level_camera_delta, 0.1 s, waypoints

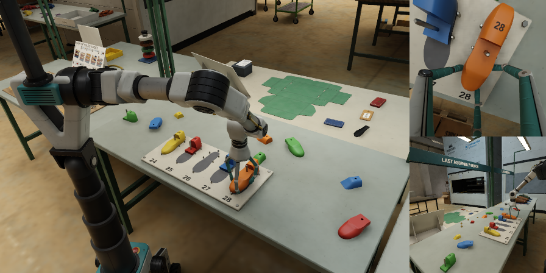R 59 921 973, -1 100 -1, 68 0 -73, 73, tips 0 -45 199, 37 20 199, -37 20 199. Base. Camera 954, -5 57 82, 100 10 0

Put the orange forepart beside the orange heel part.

R500506501500500500485t500513498i492489498m509489498 B500500500
